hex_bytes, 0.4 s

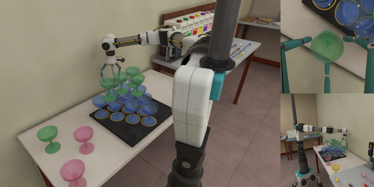R -189 661 1155, 0 100 0, -63 0 -78, 99, tips 0 -55 199, 48 28 199, -49 28 200. Base. Camera 771, 0 55 84, 100 0 0

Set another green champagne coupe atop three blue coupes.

80980176380080080099080084E8017A97C880185F7D0800800800800
